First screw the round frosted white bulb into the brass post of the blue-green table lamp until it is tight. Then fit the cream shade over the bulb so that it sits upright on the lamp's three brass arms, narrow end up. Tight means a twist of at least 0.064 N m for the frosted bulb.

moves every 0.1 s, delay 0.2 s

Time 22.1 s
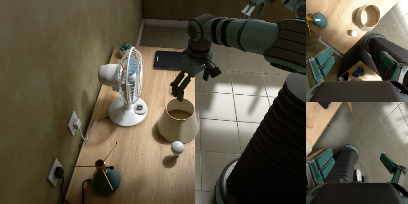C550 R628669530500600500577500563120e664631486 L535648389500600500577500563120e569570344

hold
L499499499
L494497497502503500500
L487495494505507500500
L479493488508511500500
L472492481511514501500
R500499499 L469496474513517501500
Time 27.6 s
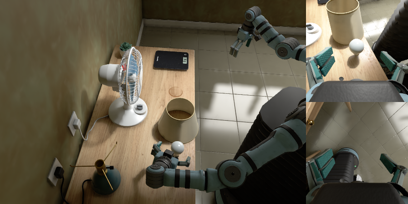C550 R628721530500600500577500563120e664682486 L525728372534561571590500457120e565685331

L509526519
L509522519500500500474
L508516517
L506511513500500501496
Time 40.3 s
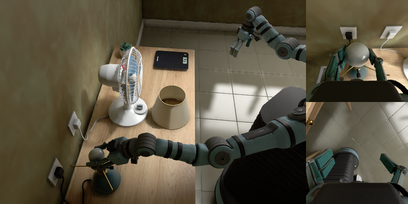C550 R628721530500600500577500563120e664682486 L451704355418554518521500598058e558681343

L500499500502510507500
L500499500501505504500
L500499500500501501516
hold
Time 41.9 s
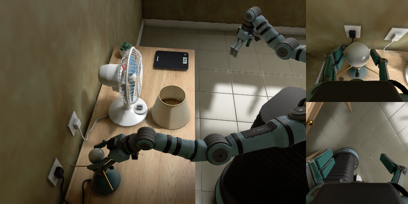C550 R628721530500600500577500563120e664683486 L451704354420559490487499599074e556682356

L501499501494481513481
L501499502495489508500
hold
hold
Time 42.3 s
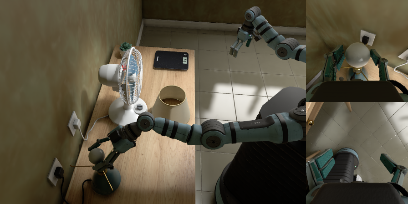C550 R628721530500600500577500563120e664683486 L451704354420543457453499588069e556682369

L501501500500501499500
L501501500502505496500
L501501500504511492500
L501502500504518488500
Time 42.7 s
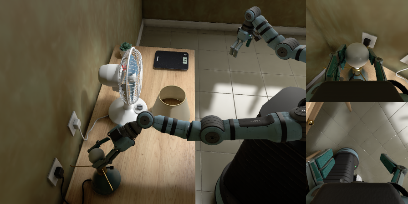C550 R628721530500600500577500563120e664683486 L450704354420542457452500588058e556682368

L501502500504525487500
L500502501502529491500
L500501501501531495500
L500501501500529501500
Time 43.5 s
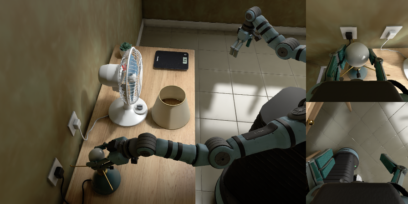C550 R628721530500600500577500563120e664683486 L451704355418554518521499598058e558680343

L500499500502510507500
L500499500501505504500
L500499500500501501516
hold
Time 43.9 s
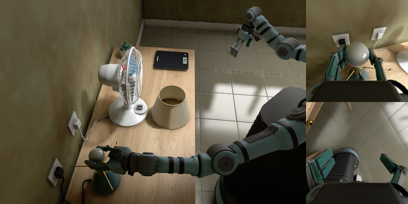C550 R628721530500600500577500563120e664683486 L451704355416542536539500592058e559680341

L500500500500500500500
hold
hold
hold
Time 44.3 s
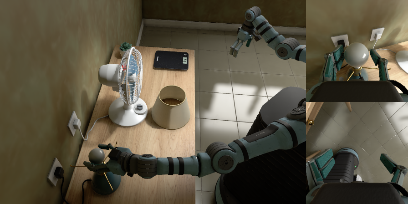C550 R628721530500600500577500563120e664683486 L451704355416541536539500592074e558680342

hold
hold
L501499500
hold
hold
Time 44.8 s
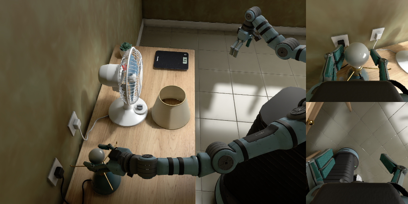C550 R628721530500600500577500563120e664683486 L451704355416541536539500592074e559680342

hold
L500500500498496496500
L501500500497490492500
L501500500497483489500
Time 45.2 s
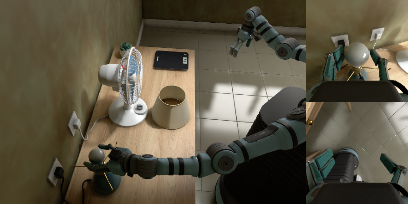C550 R628721530500600500577500563120e664683486 L451704355417543534538500593074e559680342

L500500499497478488500
L500500499498471490500
L500499499499466495500
L500499499499463503500
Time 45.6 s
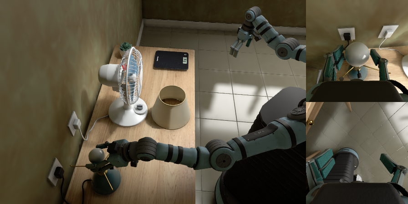C550 R628721530500600500577500563120e664683486 L451705354419558506507500600074e557681348

L500499499497465511500
L500499500495471514500
L501499501494480513481
L501499502496489508500
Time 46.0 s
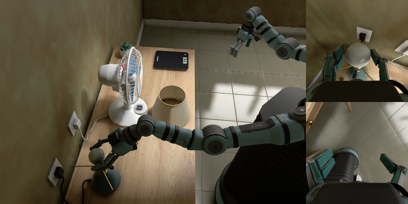C550 R628721530500600500577500563120e664683486 L451704353420549465460500591074e556683364

hold
hold
L501501499500501499500
L501501499502505496500
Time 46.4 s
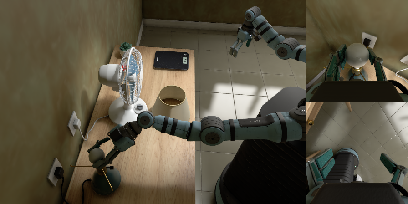C550 R628721530500600500577500563120e664683486 L451704354421541456451500587058e556682369

L501502500503511492500
L501502500504518488500
L501502500504525487500
L501502500502530490500
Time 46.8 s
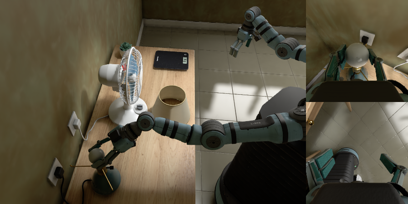C550 R628721530500600500577500563120e664683486 L451704354420551469464500593058e556683362

L500502500501531495500
L500501501500529501500
L500501501500527506500
L500500501501524509500
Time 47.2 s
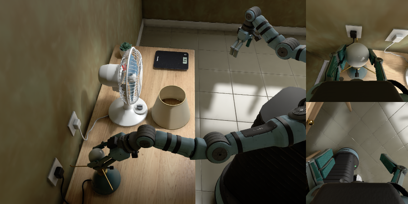C550 R628721530500600500577500563120e664683486 L451704354418558506506500600058e557681348

L501500500503519510500
L501500500503514510500
L500500500502510508500
R500500500 L500500500501505504500
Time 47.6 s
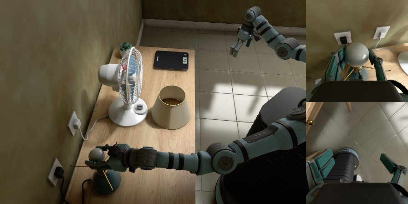C550 R628721530500600500577500563120e664683486 L451704355416545531535499594058e559680341

L500500500500501501516
hold
hold
hold
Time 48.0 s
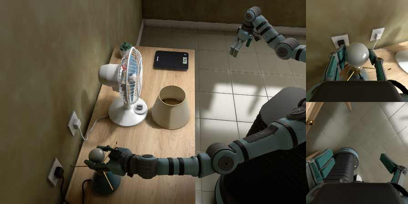C550 R628721530500600500577500563120e664683486 L451704355416541536539500592072e559680342

L501499500500500499500
L501500500499496496500
L501500500497491493500
L501501500496484489500
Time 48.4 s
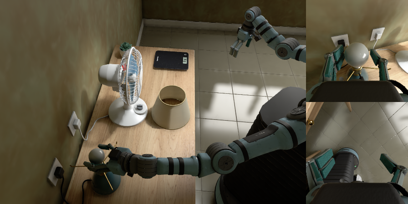C550 R628721530500600500577500563120e664683486 L451704355416544534537500593074e559680341

L500500499497478488500
L500500499499471490500
L500499499499466495500
L500499499498463503500
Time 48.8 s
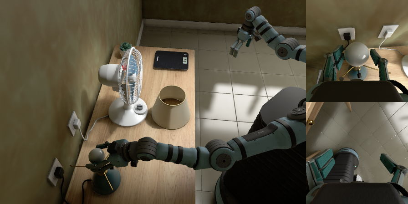C550 R628721530500600500577500563120e664683486 L451705354419558506507499600074e557681348

L500499499497464511500
L500499500495471514500
L501499501494480513481
L501499502496490508500
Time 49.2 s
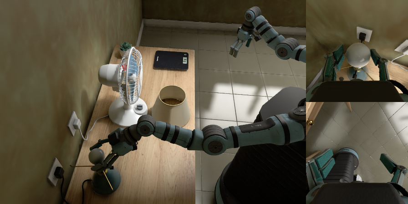C550 R628721530500600500577500563120e664683486 L451704353420549464459500591074e556683364

hold
hold
hold
L501501499502505496500
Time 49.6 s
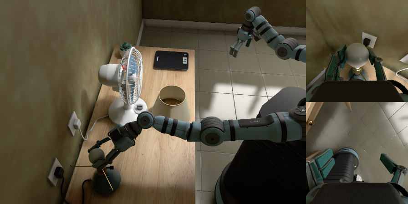C550 R628721530500600500577500563120e664683486 L451704354420541456451500587058e556682369

L501502500504511492500
L501502500505518488500
L501502500504524487500
L500502500502530490500
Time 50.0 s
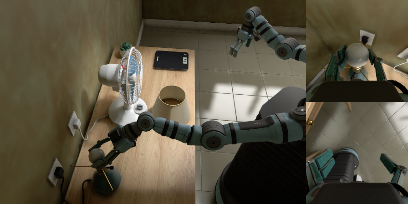C550 R628721530500600500577500563120e664682486 L451704354420551469464500593058e556683362

L500502500501531495500
L500501501500530501500
L500501501500527506500
L500501501502523509500
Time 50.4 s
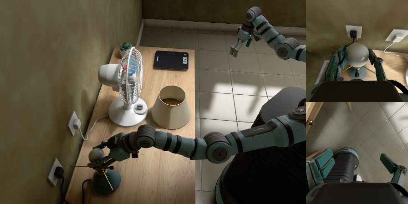C550 R628721530500600500577500563120e664683486 L451704354418558506507500600058e557681348

L500501500503519510500
L500500500503514510500
L500500500502510508500
hold
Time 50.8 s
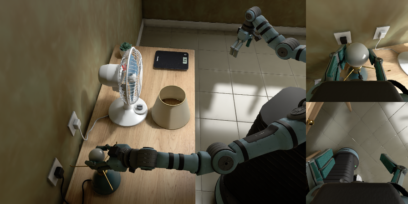C550 R628721530500600500577500563120e664683486 L451704355416544532535499594058e559680341

L500500500500501501516
hold
hold
hold
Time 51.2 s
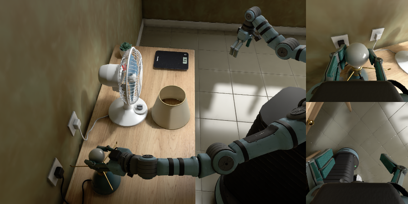C550 R628721530500600500577500563120e664683486 L451704355416541536539500592067e559680341

hold
hold
L500500500498496496500
L500501500497491492500
L500501500497484489500
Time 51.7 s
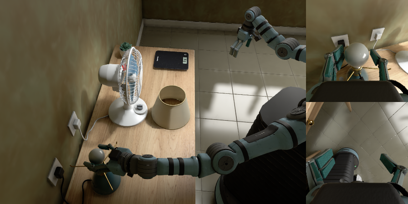C550 R628721530500600500577500563120e664683486 L451704355416542535539500592074e559680342

L500501500497478488500
L500500499498470490500
L500499498499464494500
L500499499498463503500
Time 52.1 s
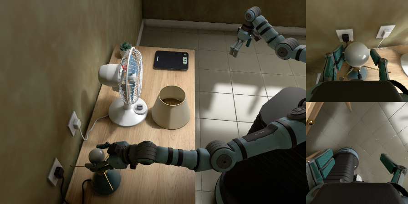C550 R628721530500600500577500563120e664683486 L451705354418556512514499599074e557681348

L500499499497464511500
L500498500495472514500
L500498501494480513481
L501499502496490508500
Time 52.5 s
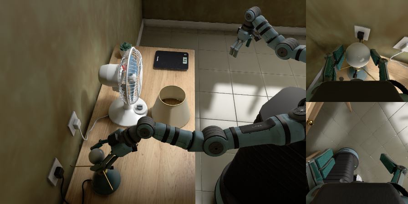C550 R628721530500600500577500563120e664683486 L450705353420551468463500593074e556682364

hold
L501501500499499501500
L501501500500500499500
L501501500502505496500
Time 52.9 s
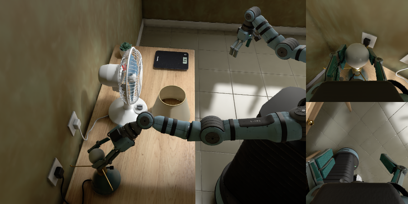C550 R627721530500600500577500563120e664683486 L450704354420541456451500587058e556681369

L501502500504511492500
L501502500504518488500
L501502501504524487500
L500502501502529490500
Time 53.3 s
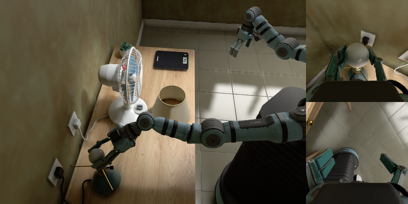C550 R628721530500600500577500563120e664683486 L450704354420549466461500592058e556682362

L500501501501531495500
L500501501500531502500
L500501501500528507500
L500500501501524510500
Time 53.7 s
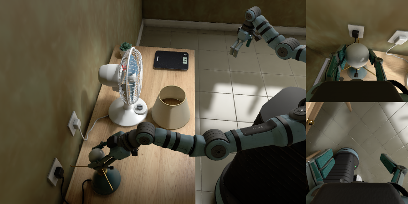C550 R628721530500600500577500563120e664683486 L450705354419559501501499600058e557680349

L500500501503519510507
L500499500503514509500
L500499500502509507500
L500500500501505504500
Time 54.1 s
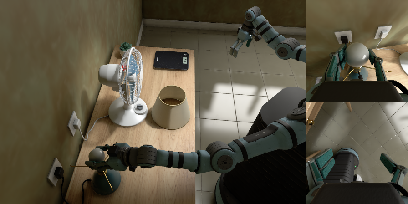C550 R628721530500600500577500563120e664683486 L450705355416546530534499594058e558680342

L500500500500502501516
L500500500499500500500
hold
hold
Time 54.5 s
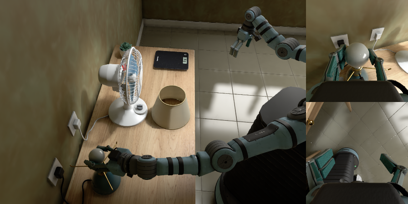C550 R628721530500600500577500563120e664683486 L450705355417541537540500592072e558679343

L501500499500499499500
L501500500499496496500
L501500500497491493500
L500500500497484489500
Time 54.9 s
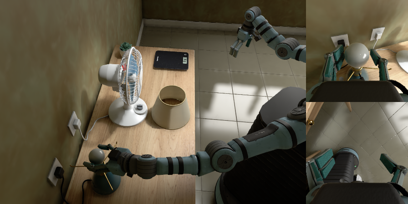C550 R628721530500600500577500563120e664683486 L450705355417543535538500592074e558680342

L500500500497478488500
L500500499498470490500
L500500499499465495500
L500499499499463504500
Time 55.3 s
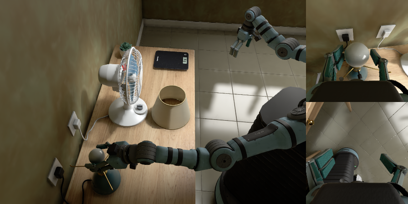C550 R628721530500600500577500563120e664683486 L450705354418557511513500599074e557681349

L500499499497464511500
L500498500495472514500
L501498501494480513481
L501499502496490508500
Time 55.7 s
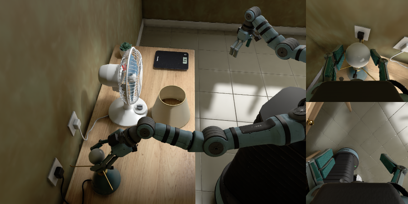C550 R628721530500600500577500563120e664683486 L450705353420551468463500593074e556682364

hold
hold
L501501500500500499500
L501501500502504496500
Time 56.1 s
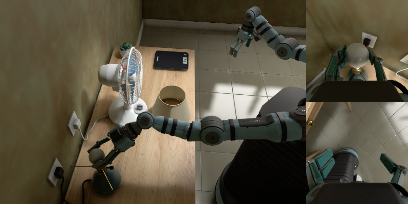C550 R628721530500600500577500563120e664683486 L450704354420541456452500587058e556682369

L501502500503511492500
L501502500504518488500
L501502500504524487500
L500501501502529490500
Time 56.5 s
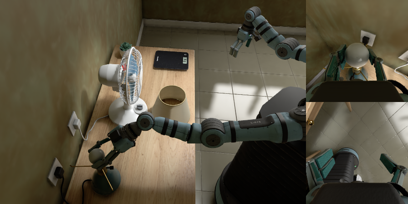C550 R628721530500600500577500563120e664683486 L450705354420549466461500592058e556682362

L500501501501531495500
L500501501501530502500
L500500501501528507500
L500500501501523509500
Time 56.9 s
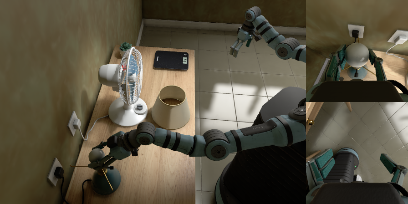C550 R628721530500600500577500563120e664683486 L451705354419559502502500600058e557681348

L500500501502519510500
L500499500502514510500
L500499500502509508500
L500499500501505504500
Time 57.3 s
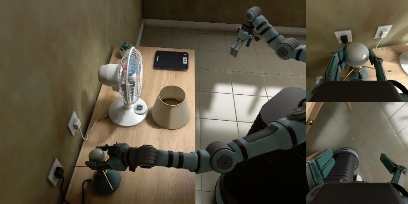C550 R628721530500600500577500563120e664683486 L450705355417546530534500594058e559680342

L500499500500501501516
hold
hold
hold
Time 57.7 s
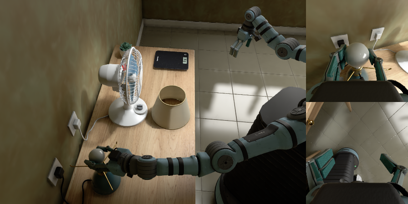C550 R628721530500600500577500563120e664683486 L450705355416541536539500592066e558680342

hold
hold
L501500500499496496500
L501501499497491492500
L501501499497484489500
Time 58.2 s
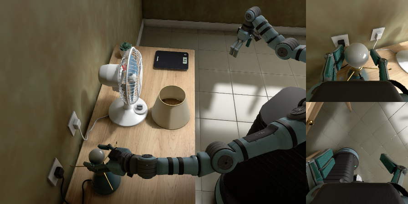C550 R628721530500600500577500563120e664683486 L450705355416542535538500592074e558680342

L501500500497478488500
L500500499498471490500
L499499498499465495500
L500499499498463504500
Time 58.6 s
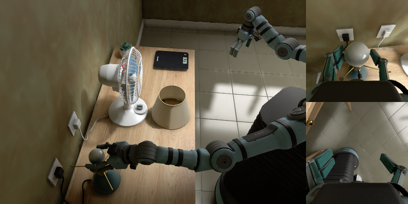C550 R628721530500600500577500563120e664683486 L451705354418557511513500599074e557681348

L500499499497465511500
L500499500495471514500
L501499501494480513481
L502499502496490508500
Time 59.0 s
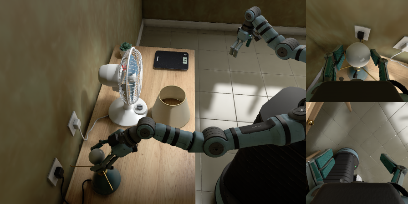C550 R628721530500600500577500563120e664683486 L450705353420551469463500593074e556682364

hold
hold
L501501499500500499500
L501501499502505496500
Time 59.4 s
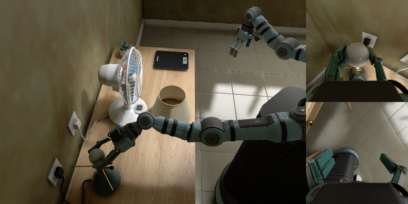C550 R627721530500600500577500563120e664683486 L450705354420541456452500588058e556683368

L501501500504511492500
L500502500504518488500
L500502500504524487500
L500502500502529490500
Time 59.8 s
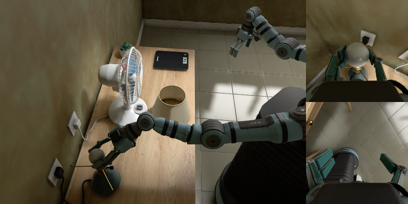C550 R628721530500600500577500563120e664682486 L451705354420549466461500592058e556683362

L500501500501531495500
L500501501500531501500
L500501501501528506500
L500501500502523509500
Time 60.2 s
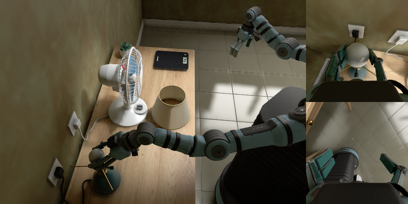C550 R628721530500600500577500563120e664682486 L451705354419559502502500600058e557681349

L500500500502519511500
L500500500502514509500
L500500500502509507500
L500500499501504504500
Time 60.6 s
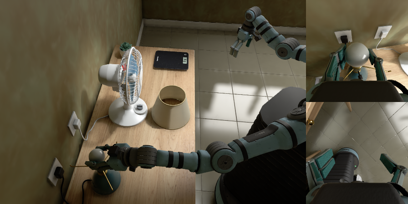C550 R628721530500600500577500563120e664683486 L451705355416546530534500594058e558680342

L500500499500501501516
L500500499499500500500
hold
hold
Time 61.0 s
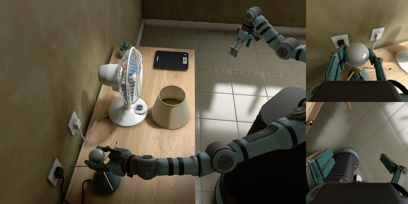C550 R628721530500600500577500563120e664683486 L450705355416541536539500592067e558680342

L501500500500499499500
L501500501499496496500
L501500501497491492500
L500500500497484489500
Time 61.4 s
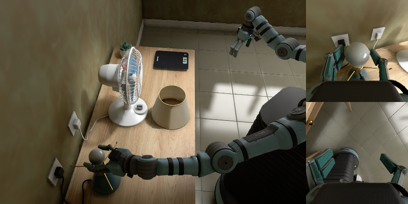C550 R628721530500600500577500563120e664683486 L451705354416543535538500592074e559680342

L500500499497478488500
L500500499498471490500
L500500499499465495500
L500499499499463504500
